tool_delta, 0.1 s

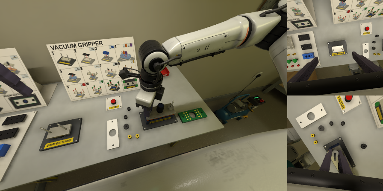R 21 379 215, 0 100 0, 38 0 92, 23. L -401 203 164, 0 100 0, 97 0 24, 128. Base. Head -14 51. Camera 1287, 0 78 63, 100 0 0

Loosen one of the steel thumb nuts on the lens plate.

R499501500500500445477 L500500500 E500499
